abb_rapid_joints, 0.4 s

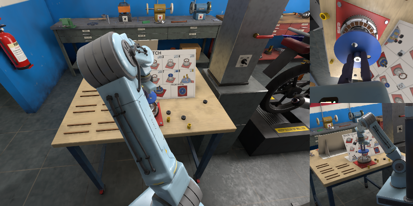R joints -14 30 -55 103 8 71 24, 485 -205 152, 1 -1 -100, 100 -8 1, 18. Torso joints 456. Head -40 42. Camera 4 131 611, 57 -48 -67, -64 -76 0
MoveAbsJ [-13.6,29.8,-54.9,103.4,7.7,71.1,23.6], vmax, fine, tool0;
g_MoveTo 17.6;
Set_torso [456.4];
Set_head [-40.1,42.0];

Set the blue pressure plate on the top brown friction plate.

MoveAbsJ [-13.4,30.2,-54.6,103.6,8.1,70.9,23.5], vmax, fine, tool0;
g_MoveTo 8.5;
Set_head [-40.0,42.0];
